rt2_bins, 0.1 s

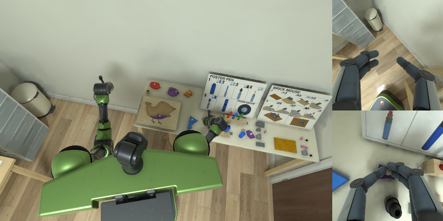R 474 -546 792, 57 -30 -76, -13 -95 28, 3, tips 0 -10 144, 12 7 144, -12 13 147. L 697 219 993, 41 49 -77, 49 -83 -27, 39, tips 0 29 145, 12 -27 146, -12 -27 146. Base. Camera -128 -58 2176, 45 -11 -88, -16 -99 4

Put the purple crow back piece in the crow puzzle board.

0 128 128 133 128 128 128 255 128 128 128 128 128 128 128 128 128 128 128 128 128 128 128 175 128 128 128 128 128 128 128 128 128 128 128 128
